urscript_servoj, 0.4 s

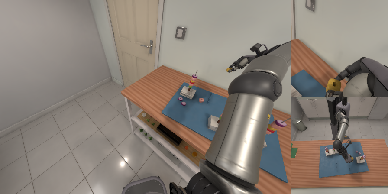R joints 129 31 -78 44 87 -75 -26, 494 -586 270, 32 39 -86, 76 -65 0, 11, tips 13 22 104, 13 53 105, 5 38 53, -9 36 46. Torso joints 731. Base. Camera 129 -21 546, 68 -16 -71, -23 -97 0
servoj([2.2481, 0.5397, -1.3574, 0.7669, 1.5186, -1.3106, -0.4617])
rq_move(222)
set_thumb([0.013, 0.022, 0.104])
set_index([0.013, 0.053, 0.105])
set_middle([0.005, 0.038, 0.053])
set_ring([-0.009, 0.036, 0.046])
set_torso([0.731])
set_base([0.000, 0.000, 0.0000])

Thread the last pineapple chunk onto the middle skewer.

servoj([2.2469, 0.5400, -1.3571, 0.7656, 1.5186, -1.3100, -0.4606])
rq_move(255)
set_thumb([0.014, 0.037, 0.100])
set_index([0.015, 0.039, 0.100])
set_base([0.061, 0.077, -0.2540])
